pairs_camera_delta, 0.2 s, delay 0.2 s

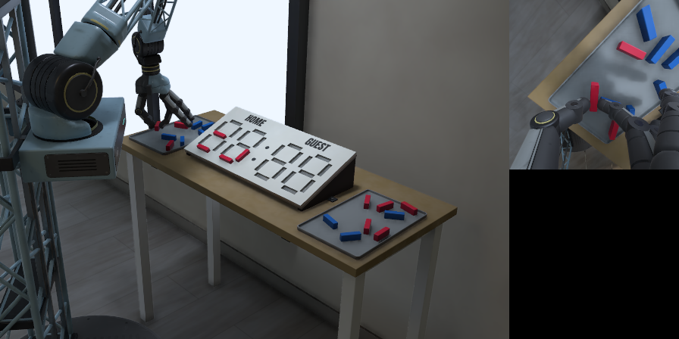R -335 -162 2114, 4 90 43, 100 -2 -5, 10, tips 0 -19 176, 30 113 166, 0 15 178, -30 115 166. Base. Camera 822, 1 -90 -43

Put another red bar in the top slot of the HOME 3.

position x=+86 y=-17 z=-46 rotation rx=+3.0 ry=-11.1 rz=-12.5 grip=-10 thumb thumb_x=+0 thumb_y=+3 thumb_z=-1 index index_x=+0 index_y=-2 index_z=+2 middle middle_x=+0 middle_y=-5 middle_z=-2 ring ring_x=+0 ring_y=+2 ring_z=-2 | base forward=+0 left=+0 turn_left=+0.0
